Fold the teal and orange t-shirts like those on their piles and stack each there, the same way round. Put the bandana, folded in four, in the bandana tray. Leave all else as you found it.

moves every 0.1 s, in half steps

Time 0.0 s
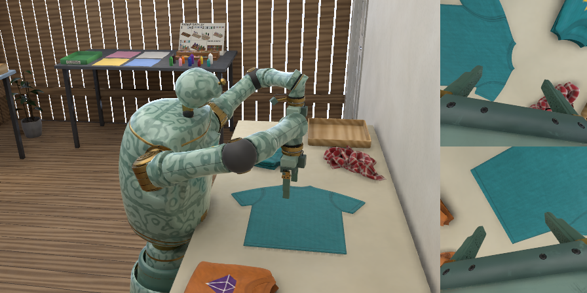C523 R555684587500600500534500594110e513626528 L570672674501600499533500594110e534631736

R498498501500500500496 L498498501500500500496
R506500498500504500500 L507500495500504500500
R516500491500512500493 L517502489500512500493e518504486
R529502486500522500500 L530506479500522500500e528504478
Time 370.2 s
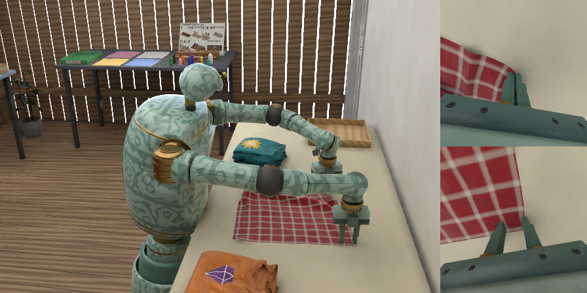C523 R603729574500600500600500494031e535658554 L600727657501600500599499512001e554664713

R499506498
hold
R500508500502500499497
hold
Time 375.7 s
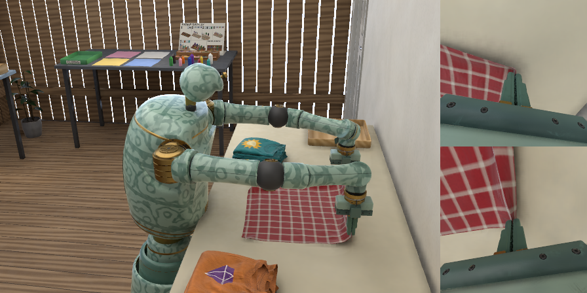C523 R604720573499600501600501491002e535653554 L619719666499600501600501490001e556661701

hold
hold
hold
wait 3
R496494500499502496500 L496494501500500496500
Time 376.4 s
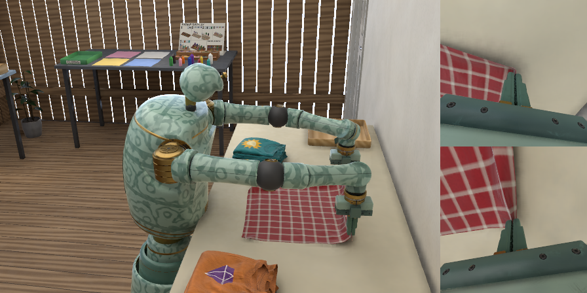C523 R604720573499600501600501491002e535653554 L619719666499600501600501490001e556661701

R489488500497502493500 L490486502499500492500
R484482502498502490500 L480480504498502490500
R480480504497502488500 L474478504497502488500
R477482503497502488500 L471480503497502488500
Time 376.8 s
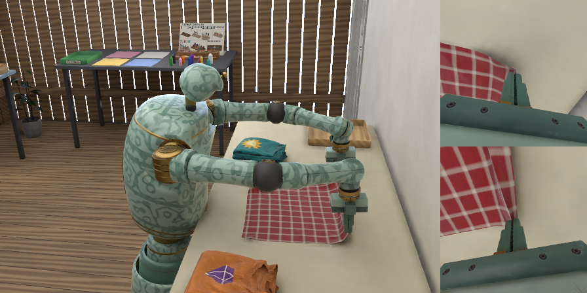C523 R601717574507600498599493489002e532650545 L615715666507600500599493490001e555660712

R475482503499500487500 L469482504497502488500
R473484502499500486500 L467482504497500486500
R473484502497500486500 L463484504497500486500
R471486503497500488500 L461486505497500488500
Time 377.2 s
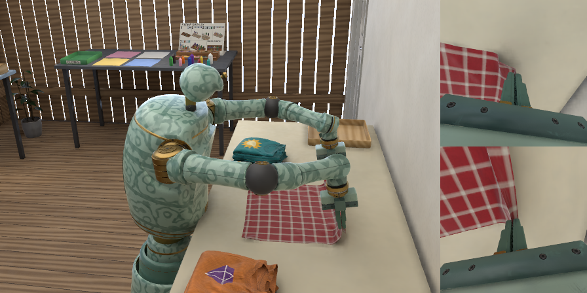C523 R596714574518598497598482489002e527647536 L608712667518598498598482490001e551659723

R473490502499500487500 L459488506497500488500
R477492501498500490500 L465490503498500490500
R484494502499500492500 L475494503500502494500
R492496501 L488498503
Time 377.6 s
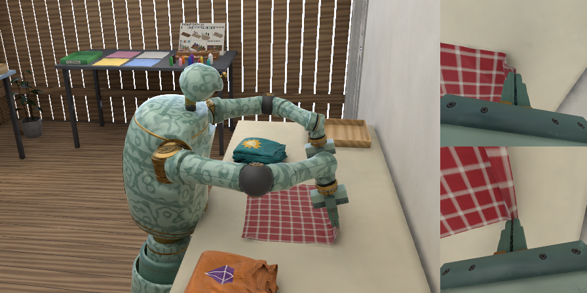C523 R591712575526597496596474490002e524645530 L601710668525597496596474489001e548658731

L496500501500500500500
hold
R498500501
B499500500
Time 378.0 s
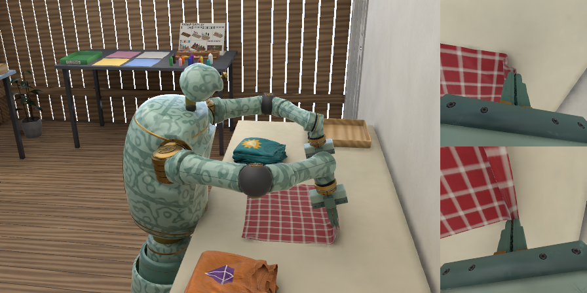C523 R591712575526597496596474489002e523645530 L601710668525597496596475490001e548658731

L500500500499500498500 B492500500
B480499500
L494494500 B466499500
B454499500
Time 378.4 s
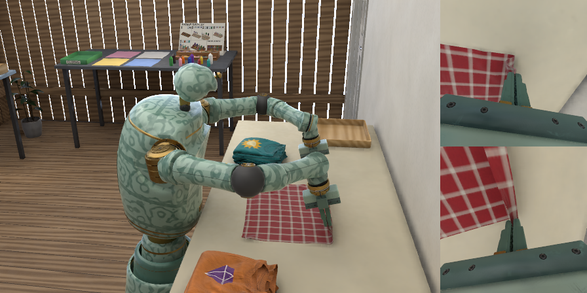C523 R583712576525597496596474489002e515645531 L593710669526597496596474490001e539658732

B445499499
B442499499
L498500501 B442499500
B446499500
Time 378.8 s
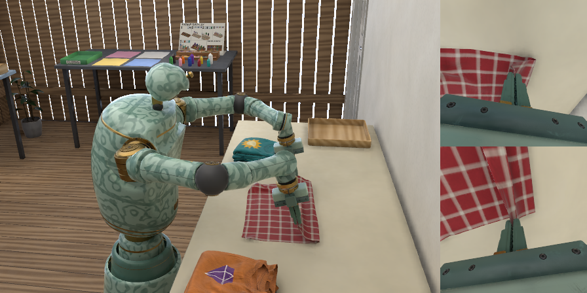C523 R559712579526597496596474489002e491645534 L569710672526596496596474490001e515658735

B454500499
B466500499
B480500500
hold
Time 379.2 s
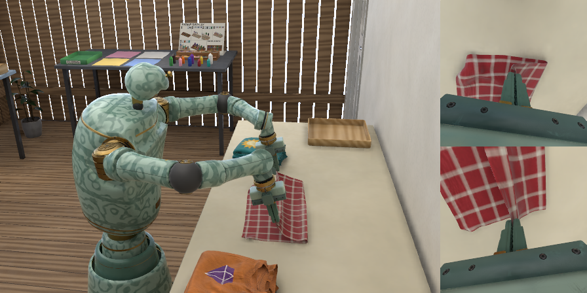C523 R543712581526596496596474489002e476645536 L553710674526596496596473489001e501658738

hold
hold
hold
hold
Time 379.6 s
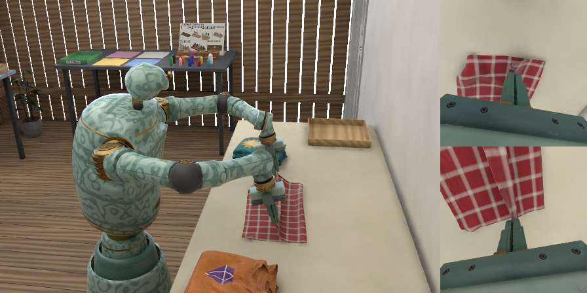C523 R543712581526597496596474489002e476645537 L553710674526597496596474489001e500658738

hold
hold
hold
hold
